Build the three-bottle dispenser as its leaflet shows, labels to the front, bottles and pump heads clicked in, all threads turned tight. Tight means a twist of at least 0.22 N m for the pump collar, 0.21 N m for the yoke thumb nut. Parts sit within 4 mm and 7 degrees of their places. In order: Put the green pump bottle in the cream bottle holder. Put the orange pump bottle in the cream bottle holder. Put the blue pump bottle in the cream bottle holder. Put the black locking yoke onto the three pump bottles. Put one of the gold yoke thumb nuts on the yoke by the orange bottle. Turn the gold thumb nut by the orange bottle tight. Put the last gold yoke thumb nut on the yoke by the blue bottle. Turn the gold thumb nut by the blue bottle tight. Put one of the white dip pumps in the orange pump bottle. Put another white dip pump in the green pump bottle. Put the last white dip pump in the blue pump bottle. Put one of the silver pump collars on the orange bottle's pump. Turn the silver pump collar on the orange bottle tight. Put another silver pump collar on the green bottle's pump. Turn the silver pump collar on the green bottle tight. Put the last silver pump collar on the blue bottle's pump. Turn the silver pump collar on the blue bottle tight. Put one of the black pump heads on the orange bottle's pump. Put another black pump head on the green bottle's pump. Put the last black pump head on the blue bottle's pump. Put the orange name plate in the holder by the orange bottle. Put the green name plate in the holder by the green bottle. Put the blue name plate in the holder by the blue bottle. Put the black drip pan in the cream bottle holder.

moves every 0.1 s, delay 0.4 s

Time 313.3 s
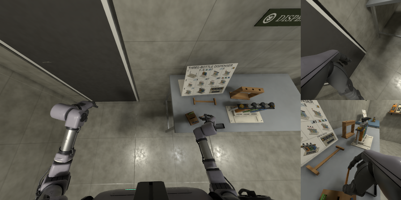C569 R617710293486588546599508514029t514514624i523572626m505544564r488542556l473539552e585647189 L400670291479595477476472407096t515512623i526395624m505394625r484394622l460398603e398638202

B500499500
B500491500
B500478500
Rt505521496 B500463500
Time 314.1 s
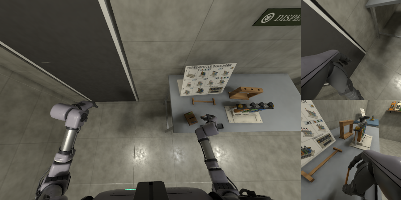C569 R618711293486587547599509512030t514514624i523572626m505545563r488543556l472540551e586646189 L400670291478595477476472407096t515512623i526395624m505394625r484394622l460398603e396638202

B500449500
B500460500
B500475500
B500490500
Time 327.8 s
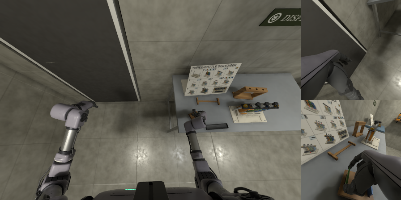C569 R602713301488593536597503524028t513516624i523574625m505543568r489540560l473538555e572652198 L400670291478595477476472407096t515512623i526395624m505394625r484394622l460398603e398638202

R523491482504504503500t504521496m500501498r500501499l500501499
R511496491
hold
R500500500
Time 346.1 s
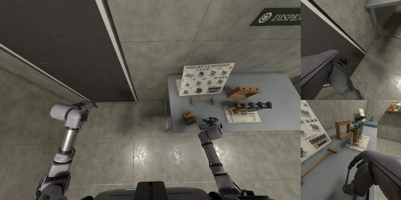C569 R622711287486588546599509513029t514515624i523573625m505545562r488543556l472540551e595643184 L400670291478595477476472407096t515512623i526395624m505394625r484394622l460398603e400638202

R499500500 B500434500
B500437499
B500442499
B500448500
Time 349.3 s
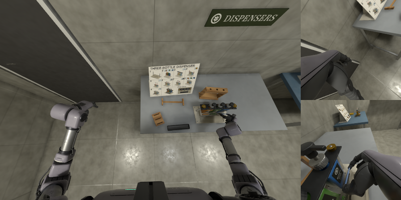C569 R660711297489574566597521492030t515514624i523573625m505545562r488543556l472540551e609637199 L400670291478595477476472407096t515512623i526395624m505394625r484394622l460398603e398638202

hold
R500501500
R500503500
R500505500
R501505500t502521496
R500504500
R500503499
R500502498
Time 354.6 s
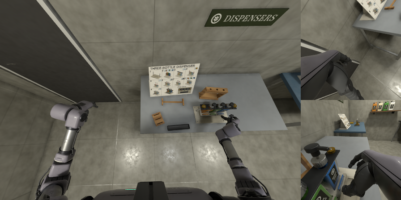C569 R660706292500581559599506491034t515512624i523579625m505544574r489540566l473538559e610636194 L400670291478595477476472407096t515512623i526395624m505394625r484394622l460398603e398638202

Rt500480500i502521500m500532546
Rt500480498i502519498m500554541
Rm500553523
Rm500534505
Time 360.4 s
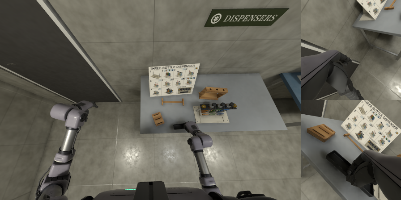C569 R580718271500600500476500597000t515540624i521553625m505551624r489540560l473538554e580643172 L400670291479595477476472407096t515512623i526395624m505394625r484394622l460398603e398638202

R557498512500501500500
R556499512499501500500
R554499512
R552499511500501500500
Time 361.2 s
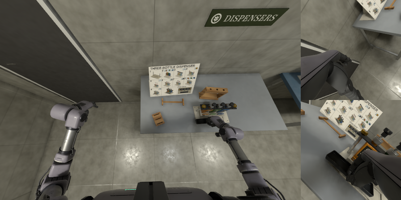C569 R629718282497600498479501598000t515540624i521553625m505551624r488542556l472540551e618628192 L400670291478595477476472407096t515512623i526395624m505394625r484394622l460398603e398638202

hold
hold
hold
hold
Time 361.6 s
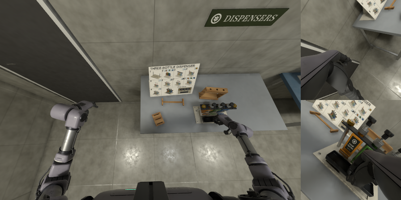C569 R641717285497600498480501598000t515540624i521553625m505551624r488542556l472540551e622626199 L400670291478595477476472407096t515512623i526395624m505394625r484394622l460398603e398638202

R501504500500503501500
R501508501499505502500
R500509501
R500507502
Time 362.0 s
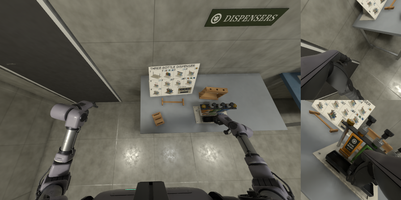C569 R641717285497600498481501598000t515540624i521553625m505551624r488542556l472540551e622626199 L400670291478595477476472407096t515512623i526395624m505394625r484394622l460398603e398638202

R503505503500501500500
R505503504
R503502503502500499500
R501504500503500497500
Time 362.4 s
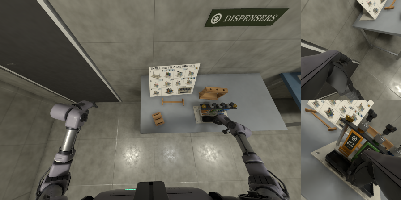C569 R641720285495600497485502599000t515540624i521553625m505551624r488542556l472540551e620628201 L400670291478595477476472407096t515512623i526395624m505394625r484394622l460398603e398638202

R499504498504500497500
R499503498504500498500
Rt504525489i499485493m500489494r500501500l500501500
hold
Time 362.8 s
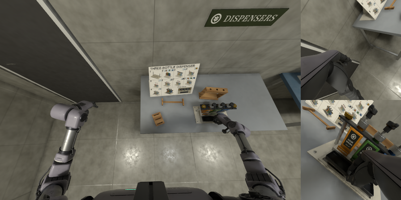C569 R643722286496600499486500599000t515540624i521552625m505551624r488542556l472540551e619629203 L400670291478595477476472407096t515512623i526395624m505394625r484394622l460398603e398638202

hold
Rt502513495i499492497m500494497
Rt499500500i500499500m500499500r500499500l500499500
Rt500499500i500501500m500501500
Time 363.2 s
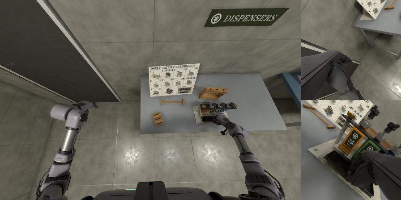C569 R642723286498600503486497599000t515540624i521552625m505551624r488543556l472540551e618630201 L400670291478595477476472407096t515512623i526395624m505394625r484394622l460398603e398638202

hold
Rt500500499i500501499m500501499
Rt500499500i500501500m500501500
Rt500495500i501505500m500505500
Rt500491500i501509500m500509501r500499505l500499504
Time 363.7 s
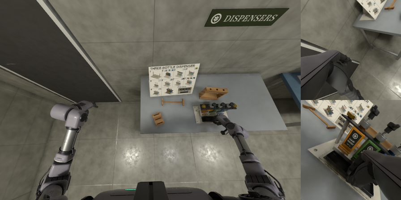C569 R642723286498600503486497599001t515537624i521554625m505552624r488542556l472540551e618630201 L400670291478595477476472407096t515512623i526395624m505394625r484394622l460398603e398638202

Rt500493500m500509501
Rt500497500r500500506l500499505
Ri500501500r500499505l500499505
Rr500499504
R500495500r500499503
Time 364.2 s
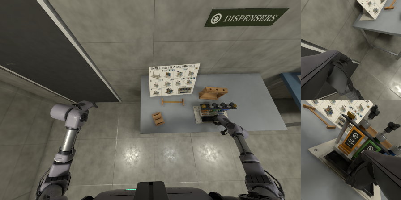C569 R642723286498600503486497599010t515533624i521559625m505557624r488541557l472539552e618630201 L400670291478595477476472407096t515512623i526395624m505394625r484394622l460398603e398638202

R500486498l500500501
R501481489498500500500t500496500i500504500m500505500
R502482475494500499500t500492500i501508500m500508500
R501487463491500499500t500490500i501511500m500511500
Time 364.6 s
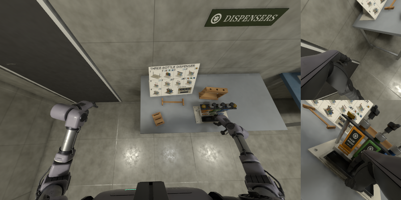C569 R642723286498600503486497599018t515530624i522563625m505563625r489540564l473538558e618630201 L400670291478595477476472407096t515512623i526395624m505394625r484394622l460398603e398638202

R500489455490500499500t500489500i501511500m500511500
R501489453490500499500t500489500i501511500m500511500
R501489452489500499500t500491500i501508500m500508500
R501491459491500499500
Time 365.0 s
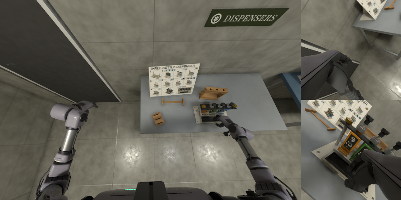C569 R643717283498600501486499599022t515528624i522565625m505566625r489540566l473538559e624623194 L400670291478595477476472407096t515512623i526395624m505394625r484394622l460398603e398638202

R500494471494500499500
R500497482496500500500
hold
R500499499
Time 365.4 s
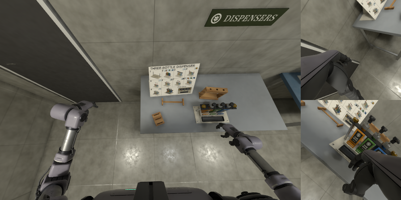C569 R643711260501599484486516598052t515514624i524580625m505581625r489540566l473538559e633606185 L400670291479595477476472407096t515512623i526395624m505394625r484394622l460398603e398638202

hold
R500500500
hold
hold
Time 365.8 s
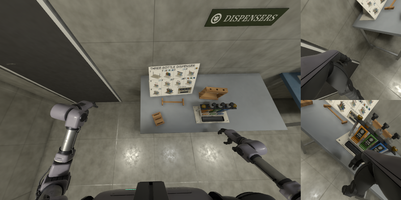C569 R643710251502598478487522597056t515511624i524582625m505582625r489540566l473538559e637597184 L400670291478595477476472407096t515512623i526395624m505394625r484394622l460398603e398638202

hold
hold
hold
hold
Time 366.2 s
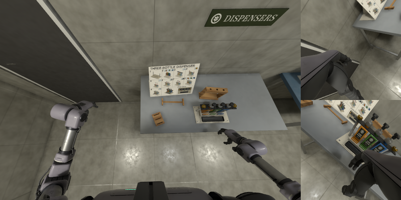C569 R643710251501598478486522597056t515511624i524582625m505582625r489540566l473538559e637597185 L400670291478595477476472407096t515512623i526395624m505394625r484394622l460398603e398638202

hold
hold
hold
hold
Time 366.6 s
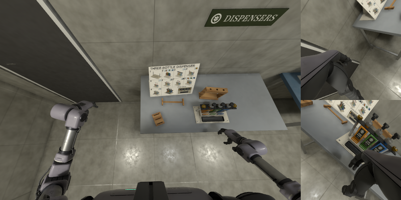C569 R643710251501597478486522597056t515511624i524582625m505582625r489540566l473538559e637597185 L400670291478595477476472407096t515512623i526395624m505394625r484394622l460398603e398638202

hold
hold
hold
hold
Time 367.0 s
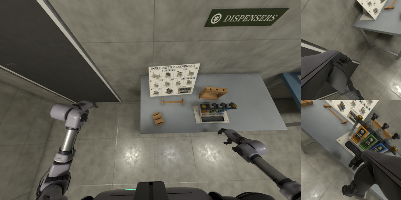C569 R643710251501597478486522597056t515511624i524582625m505582625r489540566l473538559e637597185 L400670291478595477476472407096t515512623i526395624m505394625r484394622l460398603e398638202

done
